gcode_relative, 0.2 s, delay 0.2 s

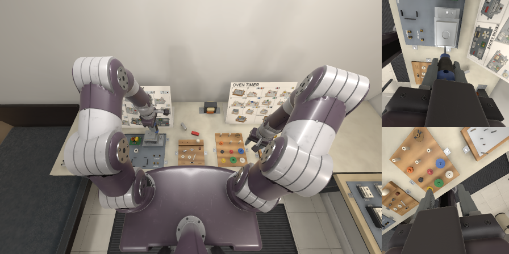R 309 -330 208, 0 0 -100, -47 -88 0, 52. L 418 200 219, 0 0 -100, 99 -12 0, 32. Base. Camera 33 -1 907, 48 0 -87, -1 -100 0

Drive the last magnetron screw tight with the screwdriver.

T2 G91 G1 X-1.8 Y-0.1 Z0.2 A0.0 B0.1 C16.2 S0.0
